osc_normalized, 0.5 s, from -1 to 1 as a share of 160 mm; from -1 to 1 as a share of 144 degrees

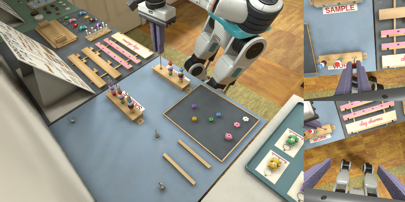R 366 69 262, 0 0 -100, 0 -100 0, 128. L 470 244 121, 0 0 -100, 45 -89 0, 11. Base. Camera 650 843 565, -13 -63 -77, -95 30 -8

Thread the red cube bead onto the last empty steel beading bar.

[0.000, 0.000, 0.000, 0.000, 0.000, 0.000, -1.00, -0.026, -0.010, -0.068, -0.001, 0.001, 0.004, 0.88, 0.000, 0.000, 0.000]
